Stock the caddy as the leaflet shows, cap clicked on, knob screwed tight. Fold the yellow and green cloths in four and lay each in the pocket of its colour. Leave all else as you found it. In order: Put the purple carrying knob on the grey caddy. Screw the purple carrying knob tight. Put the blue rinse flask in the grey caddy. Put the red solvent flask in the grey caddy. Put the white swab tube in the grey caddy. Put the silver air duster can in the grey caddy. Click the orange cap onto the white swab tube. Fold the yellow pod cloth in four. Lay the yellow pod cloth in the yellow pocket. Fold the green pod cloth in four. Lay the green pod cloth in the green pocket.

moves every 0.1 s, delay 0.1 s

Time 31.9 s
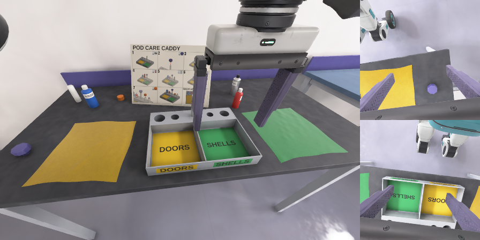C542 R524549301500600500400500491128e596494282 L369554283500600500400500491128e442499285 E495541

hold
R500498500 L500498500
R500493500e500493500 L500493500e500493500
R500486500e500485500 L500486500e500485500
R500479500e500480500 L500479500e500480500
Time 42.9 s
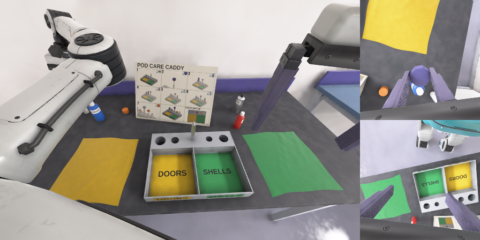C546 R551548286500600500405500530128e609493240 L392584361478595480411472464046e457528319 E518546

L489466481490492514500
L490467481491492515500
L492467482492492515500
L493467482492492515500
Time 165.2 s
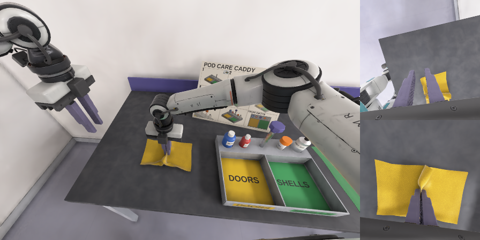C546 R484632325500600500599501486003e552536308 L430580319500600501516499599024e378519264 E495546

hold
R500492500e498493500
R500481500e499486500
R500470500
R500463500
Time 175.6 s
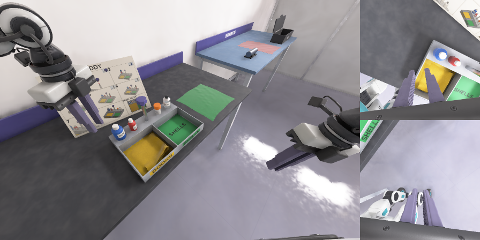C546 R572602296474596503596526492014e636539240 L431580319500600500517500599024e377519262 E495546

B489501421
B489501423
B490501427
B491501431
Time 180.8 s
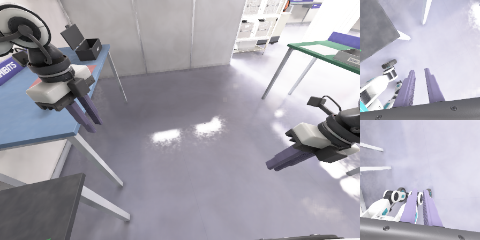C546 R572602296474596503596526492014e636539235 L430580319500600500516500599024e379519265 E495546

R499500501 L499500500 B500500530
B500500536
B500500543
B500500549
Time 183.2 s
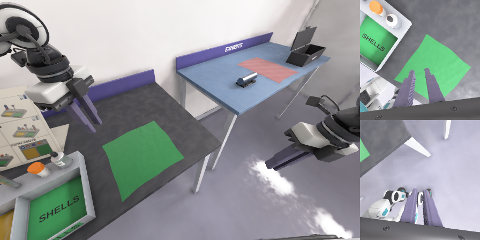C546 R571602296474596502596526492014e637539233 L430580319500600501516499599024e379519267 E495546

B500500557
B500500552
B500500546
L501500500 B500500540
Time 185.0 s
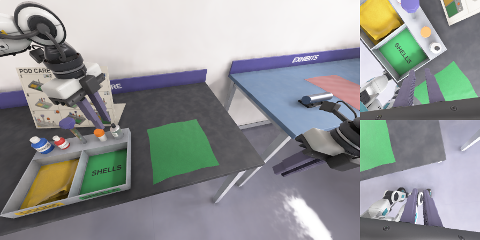C546 R577602289474596505595526483014e636539223 L439580325500600500525500597024e382519275 E500546

E580500
E551500
hold
hold
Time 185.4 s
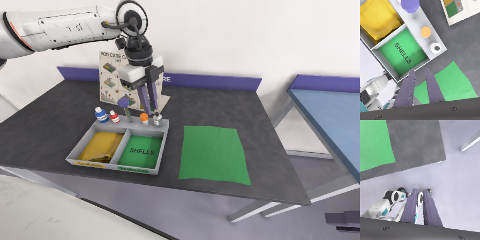C546 R593602258477596514584526452014e626539176 L475580339500600500557500582024e405519312 E520546

hold
hold
hold
hold
R499501504500502500540 L502502500500504500530
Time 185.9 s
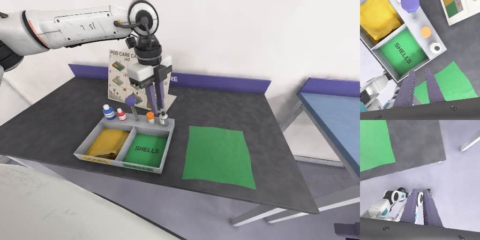C546 R594602255478596514582526449014e624539172 L478580340500600500559500581024e407519315 E522546

R497502508499504500500 L505504499500508500500
R497503509499504499500 L508507498500513500500
R497503510499504499500 L509508498500516500500
R496503513499506500500 L510508498500518500500
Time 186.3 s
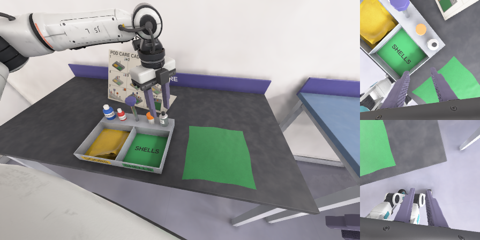C546 R593603258479597514580525445037e625538175 L480582339500600500570500571054e409519316 E522546

R495504517499508500500 L511509498500518500500
R494505518498508499500 L511509498500518500500
R494505518498508499500 L511509498500519500500
R494505519499509499500 L510509498500519499500
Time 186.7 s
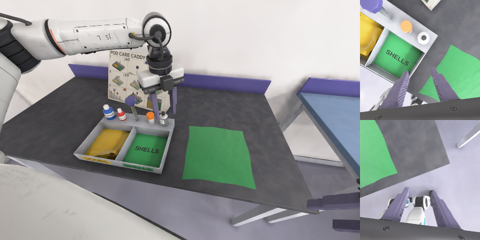C546 R590605266482597514573523436054e628535185 L485586339500600500587500549054e412521318 E522546

R494505518498509499500 L510509498500518499500
R494505518498509499500 L511509498500518500500
R494505519499509499500 L511509498500518500500
R494505519499508499500 L510508498500518500500
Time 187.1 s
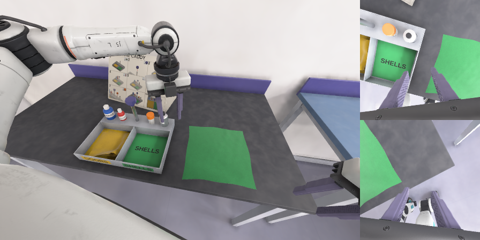C546 R588607274485598513564520425054e630532196 L490590338500600500597500522054e416523320 E522546

R494505519498508499500 L510509498500518500500
R494505519498509499500 L510509498500518500500e509502503
R494505519499509499500 L511509497500519499500e507500502
R494505518499509499500e497494525 L510509497501519499500e508502502
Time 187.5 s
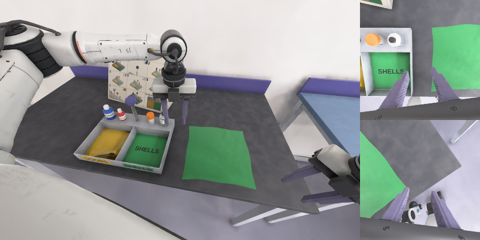C546 R585609282488599512553516417054e630531208 L494594337500600500600500494054e420525321 E522546

R494505518498509499500e496494525 L510509498501518500500
R494505519498508499500e495495525 L511509498500518500500
R494505519499508499500 L511509498500518500500
R494505519499509499500 L510508498500518500500
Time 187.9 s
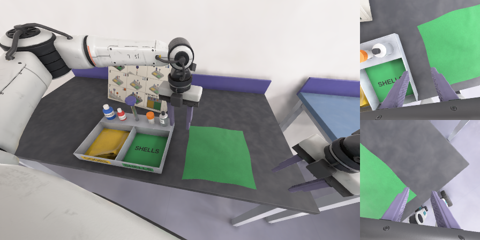C546 R582611290491599510542513410054e628528220 L499598336500600500594500466054e424526323 E522546

R494505518498509500500 L510509498500518500500
R493505518498508500500 L510510498500518500500
R494505519499508499500 L509510498500518499500
R494505519499509499500 L508511498500518499500
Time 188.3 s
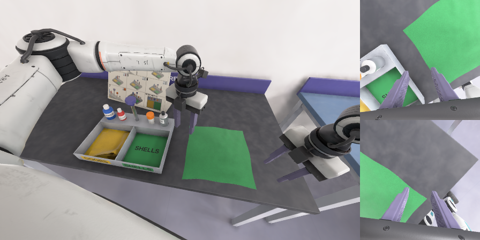C546 R579613298493599508530510405054e624528231 L503602335500600500581500442054e429528324 E522546

R493505518498509499500 L508511498500518500500
R493505518498509499500 L508511499500519500500
R494505519499509499500 L507512499500519500500
R494505519499508499500 L506513499500518500500
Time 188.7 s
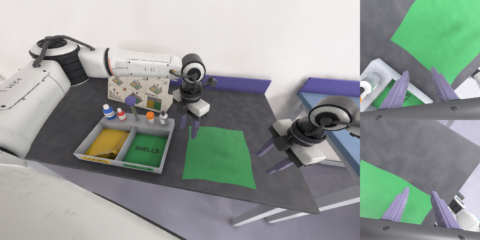C546 R576616307496600506517507402054e620528241 L507607334500600500561500421054e432531324 E522546

R494505518498508499500 L506513498500518500500
R494505518498509499500 L505513498500518500500
R494505518499509499500 L504513499500518500500
R494505517499508499500 L504513500500518499500e504504501
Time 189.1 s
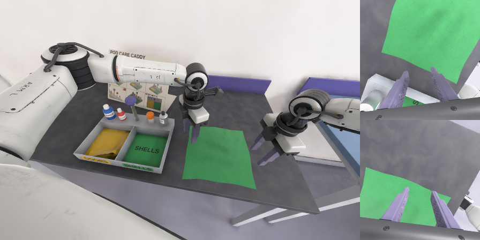C546 R574618315498600503504504400054e614529250 L509613334500600500537500407054e435534325 E522546

R495505516499507499500 L504513500500518499500
R495506516499507499500 L503513499500518500500
R495507514499507499500 L502515499500518500500
R497507510499506499500 L501513500501518500500
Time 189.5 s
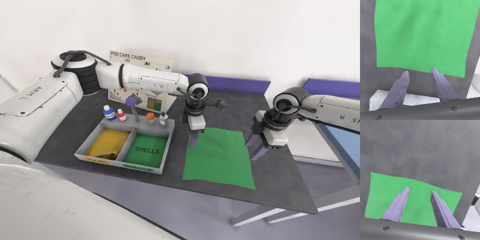C546 R571622322499600501491501400054e606533259 L511621333500600500507500400054e437539325 E522546

R498508505499504500500 L500513500500517500500
R499509502500503500500 L500512499500513500500
R499508502500503500500 L500509500500509500500
R500504502 L500505500
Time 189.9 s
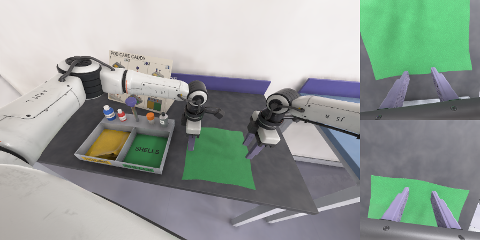C546 R571626324500600500486500401054e604535261 L511625333500600500487500401054e438541325 E522546

R500501501
hold
hold
R502508499500501499500 L502507498
R503516498 L503515496500501499500
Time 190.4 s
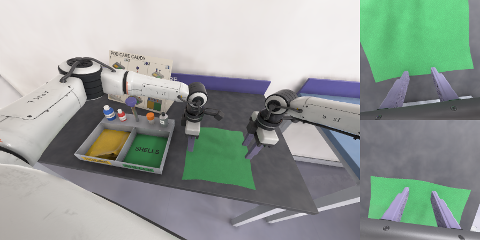C546 R571626324500600500485500401054e604536261 L511627333500600500485500401054e439542325 E522546

R503517498 L503516497
R502513499 L501512499
R501510500 L500511499
R500509500 L500509500
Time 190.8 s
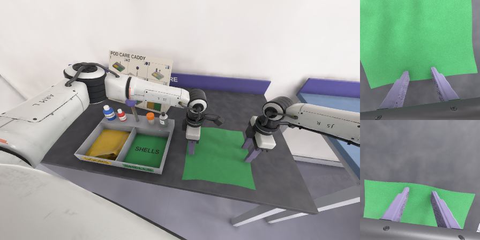C546 R572632324500600500484500401054e604538261 L512632332501600500484500401054e439545325 E522546

R500506500 L500505500
hold
hold
R500504500500500500490 L500503500500500501490
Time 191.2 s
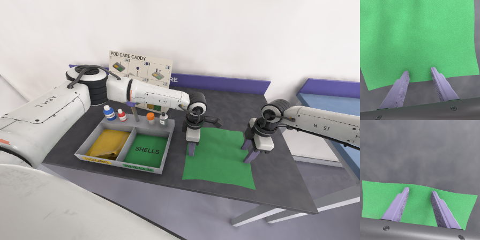C546 R572634324501600500484500401054e603540262 L512634332501600500485500401054e440546325 E522546

R500503500500500500490 L500503500500500501490
R500504500500500500490 L500503500500500500490
R500504500500500500490
R500503499500500500490 L500503500500500500490
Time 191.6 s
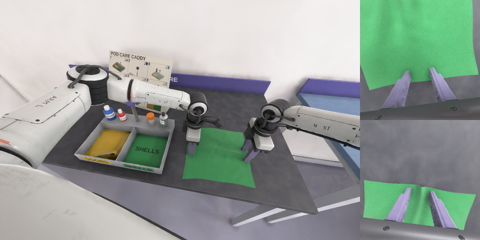C546 R572634324501600500484500401044e603539262 L512634332500600500485500401044e440546325 E522546

R500504499500500500490 L500503500500500500490
L500503500500500500490
L500503500500500500490
R501504500500500500490 L499503501500500500490
